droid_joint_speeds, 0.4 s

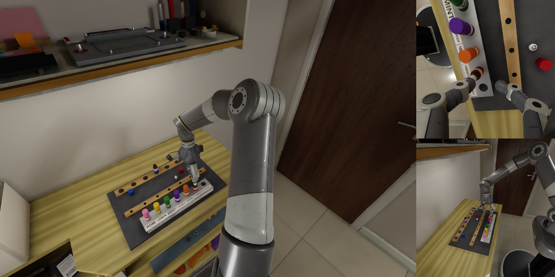R joints 48 41 40 102 -49 68 -1, 542 -154 115, -16 3 -99, 97 -19 -16, 34, tips 0 -31 178, 30 125 157, 0 27 178, -30 125 157. Torso joints 761. Base. Camera 11 109 840, 64 -42 -65, -56 -83 0

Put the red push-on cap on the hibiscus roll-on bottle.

[-0.12, 0.07, -0.01, -0.20, -0.06, -0.03, -0.13, 0.77, 0.000, 0.004, -0.006, 0.000, 0.000, 0.000, 0.000, 0.000, 0.000, 0.000, 0.000, 0.000, 0.002, 0.000, 0.000, 0.000]
